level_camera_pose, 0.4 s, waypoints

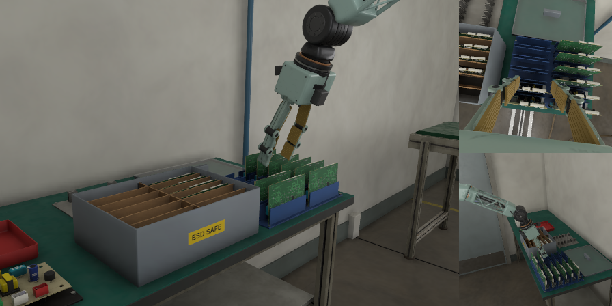R 131 255 1038, -26 93 24, 69 1 72, 86. Base. Camera 1160, 1 24 97, 100 -2 0
R533564509474593524569501572086 B500500500

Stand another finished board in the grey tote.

R533571509475593525570500572086
